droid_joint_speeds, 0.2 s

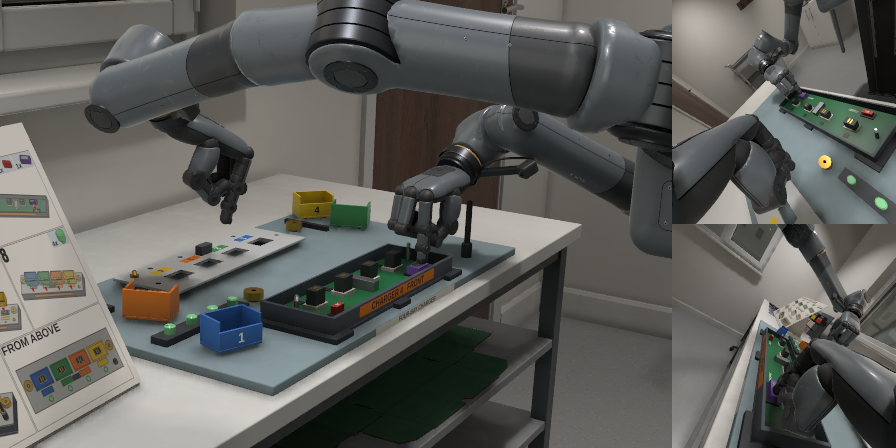R joints 7 38 -19 131 74 -66 -27, 445 -53 49, 4 36 -93, 29 89 36, 0, tips 23 44 81, 23 47 124, 6 44 75, -13 40 67. L joints 93 48 -115 50 -17 80 71, 630 152 121, -1 -1 -100, 34 94 -1, 0, tips 24 -43 81, 23 -47 124, 6 -44 75, -13 -40 67. Torso joints 513. Base. Camera -139 1297 476, 45 -85 -26, -88 -48 4

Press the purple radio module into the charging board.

[0.04, 0.03, 0.06, 0.08, 0.04, -0.06, 0.10, 1.00, 0.000, 0.000, 0.000, 0.000, 0.000, 0.000, 0.000, 0.000, 0.000, 0.000, 0.000, 0.000, 0.00, 0.01, 0.00, 0.02, -0.01, -0.01, 0.00, 1.00, 0.000, 0.000, 0.000, 0.000, 0.000, 0.000, 0.000, 0.000, 0.000, 0.000, 0.000, 0.000, 0.002, 0.000, 0.000, 0.00]
